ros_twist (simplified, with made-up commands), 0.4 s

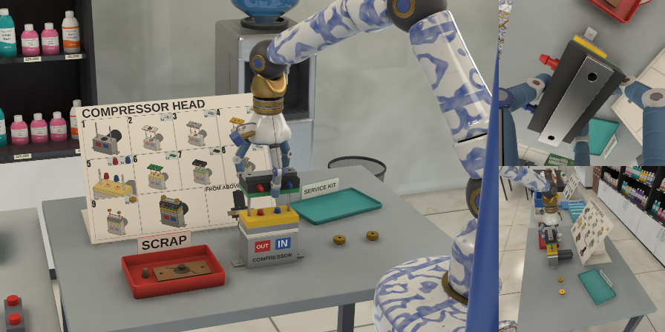R 528 138 170, 1 -1 -100, 97 -26 1, 66, tips 0 -47 147, 33 19 146, -32 19 146. Base. Camera -753 1001 797, 79 -50 -36, -54 -84 1

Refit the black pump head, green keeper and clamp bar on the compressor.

twist: {linear: {x: 0.000, y: -0.002, z: -0.022}, angular: {x: 0.00, y: 0.00, z: 0.00}}
gripper: {position: 0.051}
thumb: {thumb_x: 0.000, thumb_y: 0.000, thumb_z: 0.000}
index: {index_x: 0.000, index_y: 0.000, index_z: 0.000}
middle: {middle_x: 0.000, middle_y: 0.000, middle_z: 0.000}
cmd_vel: {linear: {x: 0.000, y: 0.000}, angular: {z: 0.000}}
